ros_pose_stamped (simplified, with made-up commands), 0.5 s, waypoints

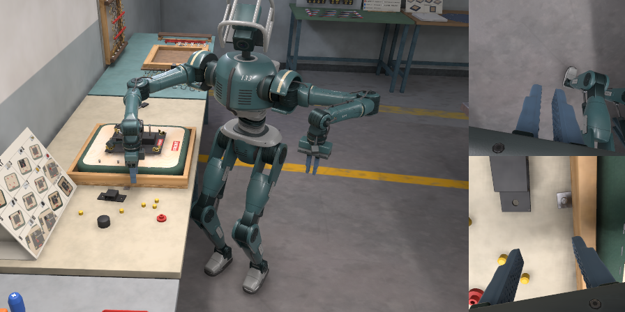R 580 -154 85, 0 0 -100, -79 -61 0, 58. L 295 453 187, -1 -1 -100, 11 -99 1, 14. Base. Camera 1634 917 1030, -75 -44 -50, -53 85 4
right_pose: {position: {x: 0.5801, y: -0.1540, z: 0.0854}, orientation: {x: 0.898, y: -0.440, z: 0.000, w: 0.002}}
right_gripper: {position: 0.0577}
left_pose: {position: {x: 0.2951, y: 0.4528, z: 0.1866}, orientation: {x: 0.998, y: 0.055, z: -0.005, w: 0.006}}
left_gripper: {position: 0.0141}
base: {forward: 0.0000, left: 0.0000, turn_left: 0.000}

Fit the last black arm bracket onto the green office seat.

right_pose: {position: {x: 0.5802, y: -0.1542, z: 0.0854}, orientation: {x: 0.898, y: -0.440, z: 0.000, w: 0.001}}
left_pose: {position: {x: 0.2954, y: 0.4528, z: 0.1866}, orientation: {x: 0.998, y: 0.055, z: -0.005, w: 0.006}}
base: {forward: 0.0566, left: 0.0383, turn_left: -0.108}
